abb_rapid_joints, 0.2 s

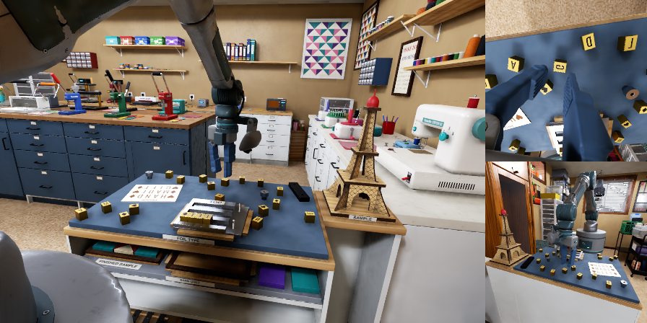R joints -6 52 77 0 50 -163, 690 66 68, 0 0 -100, -20 -98 0, 30. Torso joints 206. Base. Camera 11 -259 340, 89 35 -30, 38 -92 3
MoveAbsJ [-5.7,52.3,77.5,-0.1,49.8,-163.0], vmax, fine, tool0;
g_MoveTo 30.5;
Set_torso [205.7];
Set_base [0.0,0.0,0.0];

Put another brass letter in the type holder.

MoveAbsJ [-5.8,52.9,77.2,-0.3,49.2,-166.7], vmax, fine, tool0;
Set_base [0.0,0.1,0.0];
